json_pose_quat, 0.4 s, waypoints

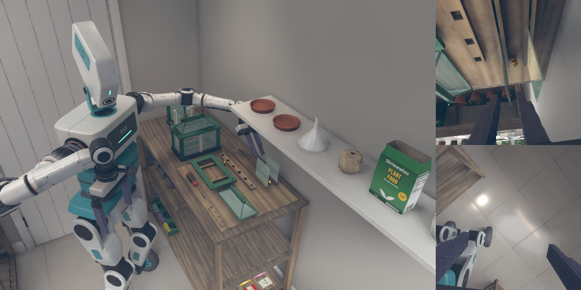R 320 -349 342, 0 0 -100, 0 -100 0, 128. L 640 387 165, 53 -52 -67, 68 73 -2, 28. Base. Camera 888 -999 1159, -26 79 -56, 95 32 0
{"right": {"position": [0.320, -0.349, 0.342], "rotation": [0.000, 1.000, 0.000, 0.000], "gripper": 0.128}, "left": {"position": [0.640, 0.387, 0.165], "rotation": [0.374, 0.331, 0.851, -0.159], "gripper": 0.028}, "base": [0.000, 0.000, 0.000]}

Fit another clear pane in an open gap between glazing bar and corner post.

{"left": {"position": [0.672, 0.354, 0.123], "rotation": [0.374, 0.332, 0.851, -0.159]}}
